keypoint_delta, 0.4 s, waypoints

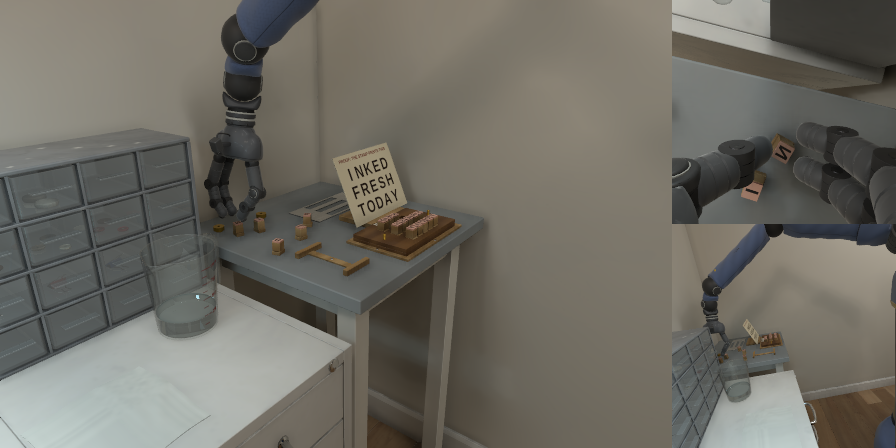R -219 346 987, -13 99 -10, -87 -6 49, 17, tips 0 -21 177, 15 19 178, -15 19 178. Base. Camera 409, 0 36 93, 100 1 0

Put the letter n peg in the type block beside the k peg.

R500500499494500504501500499i500500501m500500500 B500500500
